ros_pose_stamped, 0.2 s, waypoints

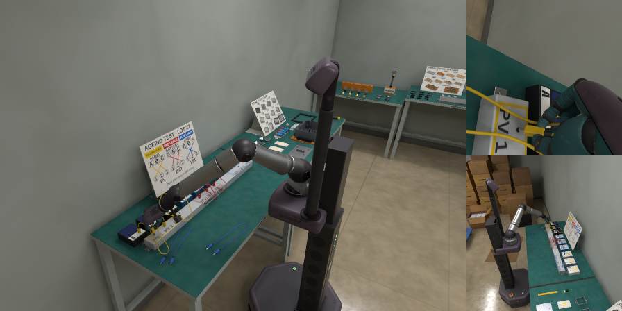R 567 493 79, 32 -19 -93, 50 86 0, 1, tips 14 36 124, 16 58 125, 7 45 63, -10 43 56, -22 42 51. Base. Camera -325 1212 1040, 47 -75 -47, -85 -53 0
pose: {position: {x: 0.5671, y: 0.4931, z: 0.0790}, orientation: {x: 0.256, y: 0.948, z: -0.049, w: 0.183}}
gripper: {position: 0.0005}
thumb: {thumb_x: 0.0142, thumb_y: 0.0360, thumb_z: 0.1240}
index: {index_x: 0.0159, index_y: 0.0576, index_z: 0.1250}
middle: {middle_x: 0.0068, middle_y: 0.0454, middle_z: 0.0632}
ring: {ring_x: -0.0099, ring_y: 0.0426, ring_z: 0.0558}
little: {little_x: -0.0220, little_y: 0.0421, little_z: 0.0509}
base: {forward: 0.0000, left: 0.0000, turn_left: 0.000}

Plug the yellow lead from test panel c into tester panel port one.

pose: {position: {x: 0.5671, y: 0.4937, z: 0.0730}, orientation: {x: 0.258, y: 0.947, z: -0.037, w: 0.188}}
gripper: {position: 0.0000}
thumb: {thumb_x: 0.0163, thumb_y: 0.0496, thumb_z: 0.1196}
index: {index_x: 0.0184, index_y: 0.0440, index_z: 0.1200}
middle: {middle_x: 0.0068, middle_y: 0.0454, middle_z: 0.0631}
ring: {ring_x: -0.0101, ring_y: 0.0421, ring_z: 0.0562}
little: {little_x: -0.0217, little_y: 0.0421, little_z: 0.0510}
base: {forward: 0.0000, left: 0.0003, turn_left: 0.000}
